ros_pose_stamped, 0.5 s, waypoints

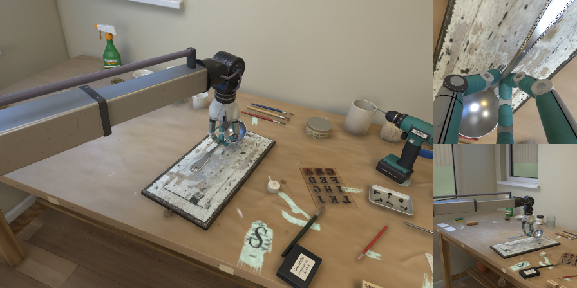R 378 -874 881, -1 -1 -100, 80 60 -1, 1, tips 0 -15 146, 3 4 145, -4 4 143. Camera -300 -514 1439, 71 -36 -60, -40 -91 7
pose: {position: {x: 0.3777, y: -0.8743, z: 0.8808}, orientation: {x: -0.448, y: -0.894, z: 0.007, w: 0.001}}
gripper: {position: 0.0010}
thumb: {thumb_x: 0.0000, thumb_y: -0.0148, thumb_z: 0.1457}
index: {index_x: 0.0030, index_y: 0.0040, index_z: 0.1446}
middle: {middle_x: -0.0044, middle_y: 0.0035, middle_z: 0.1432}

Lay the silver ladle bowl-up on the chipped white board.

pose: {position: {x: 0.3765, y: -0.8732, z: 0.8482}, orientation: {x: -0.449, y: -0.894, z: 0.008, w: 0.000}}
gripper: {position: 0.0114}
thumb: {thumb_x: 0.0000, thumb_y: 0.0049, thumb_z: 0.1351}
index: {index_x: -0.0174, index_y: -0.0100, index_z: 0.1268}
middle: {middle_x: 0.0142, middle_y: -0.0084, middle_z: 0.1283}
